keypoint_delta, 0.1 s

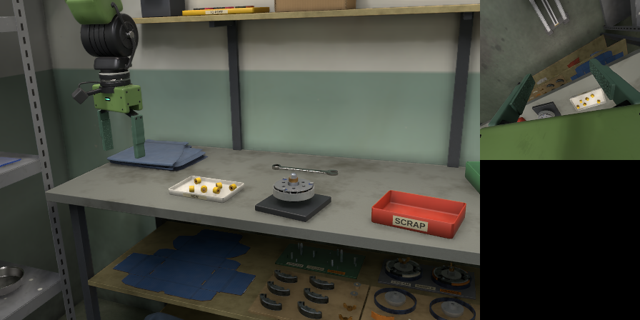R -271 280 1030, 0 100 0, -77 0 64, 104. Base. Camera 511, -1 30 96, 100 4 0

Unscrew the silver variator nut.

R499500500501499500501500500 B540512489
